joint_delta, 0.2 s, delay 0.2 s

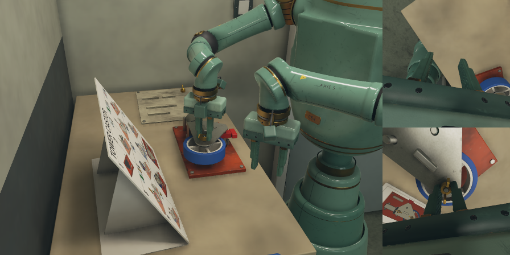R joints 67 29 -72 99 -155 120 164, 453 -117 92, 0 0 -100, -64 77 0, 19. L joints 86 38 -88 105 117 -108 -46, 448 156 145, -1 0 -100, 54 -84 0, 49. Torso joints 390. Base. Camera 938 689 625, -42 -77 -47, -88 48 0

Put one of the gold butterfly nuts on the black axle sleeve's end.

R497499502499497500509515 B500500500
